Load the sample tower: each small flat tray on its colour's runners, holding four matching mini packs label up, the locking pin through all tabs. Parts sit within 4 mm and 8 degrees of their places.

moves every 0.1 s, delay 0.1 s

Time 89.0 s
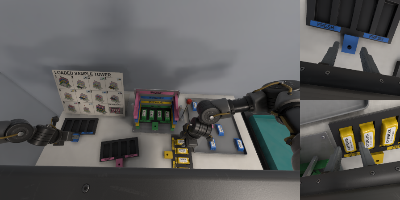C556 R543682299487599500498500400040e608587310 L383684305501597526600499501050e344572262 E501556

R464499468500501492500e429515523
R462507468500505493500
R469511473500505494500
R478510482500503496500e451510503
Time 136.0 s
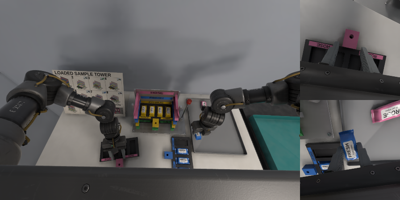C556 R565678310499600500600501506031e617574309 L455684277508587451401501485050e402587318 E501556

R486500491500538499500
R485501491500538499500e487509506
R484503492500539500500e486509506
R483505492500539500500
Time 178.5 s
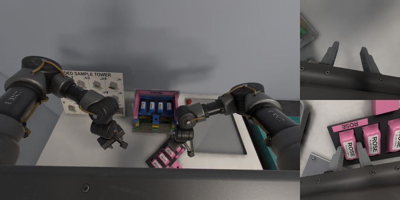C556 R534690295500600499427499432031e587596314 L453669293500600500427500432051e406576323 E501556

R500500500500500500500
hold
R500499500
R500493500
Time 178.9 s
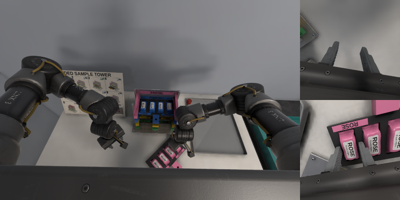C556 R534690296500600500427500432040e588596314 L453669293500600500427500432051e406576323 E501556

R500487500
R500486500
R500489498500499500500
R499489494500496500500
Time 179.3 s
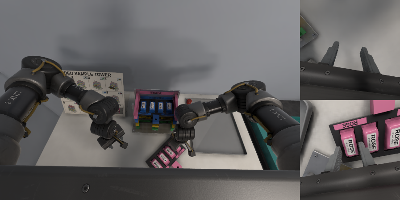C556 R534686296500600500427500432040e588594316 L453669293500600500427500432051e406576323 E501556

R499487488500490500510
R498488479500479500500e484489510
R498490473500468499500e475488513
R499492475500461499500e476492509
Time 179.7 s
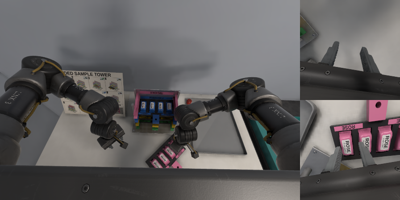C556 R534681291499600500438500421040e585591318 L453669293500600500427500432051e406576323 E501556

R499494482500460499500e483497505
R500497487500459500500e488498503
R500499490500460500500e491500502
R500499494500460500500
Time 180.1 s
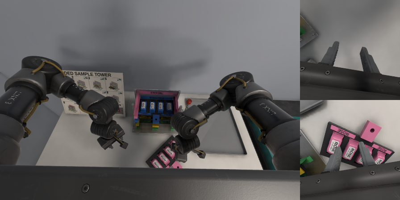C556 R534679283500600500491500400047e577589321 L454669293500600500427500432051e407576323 E501556

R500499496499460499500
R500500497500459499500
R500501498500459500500
R501501498500459500500
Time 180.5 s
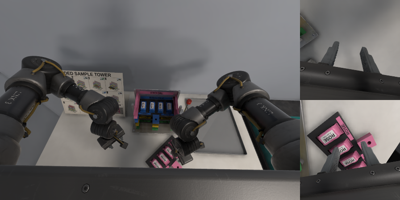C556 R534679281501600500547500412050e574589321 L453669293500600500427500432051e406576323 E501556

R501501499500460500500
R501501498500459500500e497498502
R500501498500459500500
R500501497500459500500
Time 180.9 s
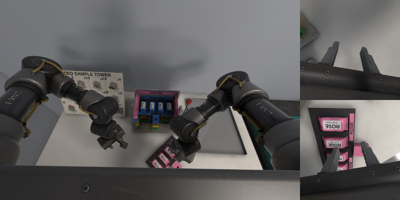C556 R534679280500600500588500452050e574589321 L453669293500600500427500432051e406576323 E501556

R500502496500459500500
R500503493500459500500
R499505491500460500500
R498507487500460500500
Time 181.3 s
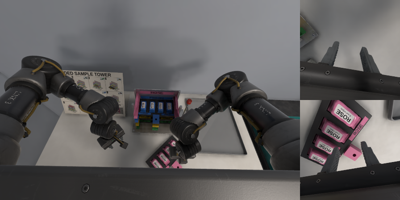C556 R534680278500600500600500509050e573590321 L454669293500600500427500432051e406576323 E501556

R498508484500461500500
R498508483500467500500
R497508484500476500500
R498505490500487500500
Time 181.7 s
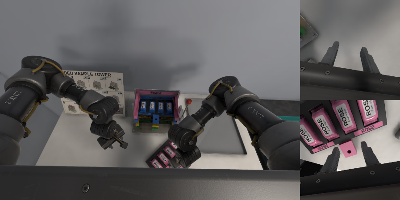C556 R533683272500600500581500559050e569595319 L454669293500600500427500432051e406576323 E501556

hold
hold
R500500500
hold
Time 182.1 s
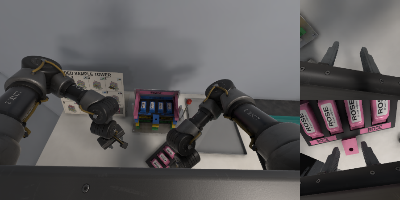C556 R533684269500600500573500568050e566597318 L453669293500600500427500432051e406576323 E501556

R500505500
R501513500
R501519499
R501520499e517517488
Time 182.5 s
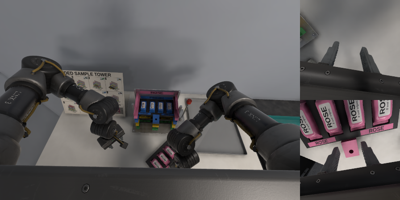C556 R533688270500600500573500568050e568598317 L454669293500600500427500432051e407576323 E501556

R501515500e516514489
R501508500e510508494
R500502500500500500470
hold
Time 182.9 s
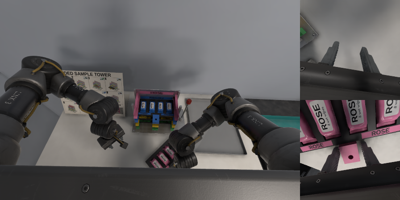C556 R533693269500600500573500568050e573604313 L453669293500600500427500432051e406576323 E501556

hold
hold
hold
hold
R500494500
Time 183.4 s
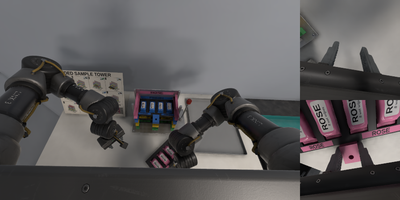C556 R533693269500600500573500568036e573604313 L453669293500600500427500432051e406576323 E501556

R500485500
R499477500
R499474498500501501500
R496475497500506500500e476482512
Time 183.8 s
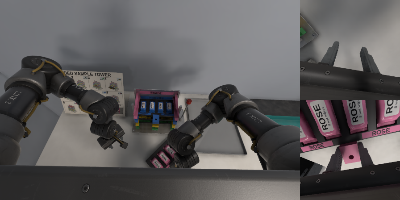C556 R533687269500600500574500567036e571601315 L453669293500600500427500432051e406576323 E501556

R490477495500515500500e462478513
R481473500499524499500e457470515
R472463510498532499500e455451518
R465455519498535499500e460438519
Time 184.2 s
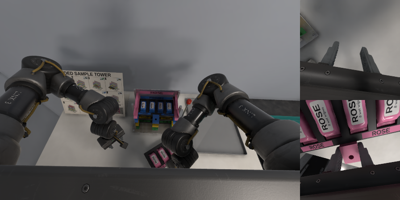C556 R528676269501600498588500547036e558592320 L453669293500600500427500432051e406576323 E501556

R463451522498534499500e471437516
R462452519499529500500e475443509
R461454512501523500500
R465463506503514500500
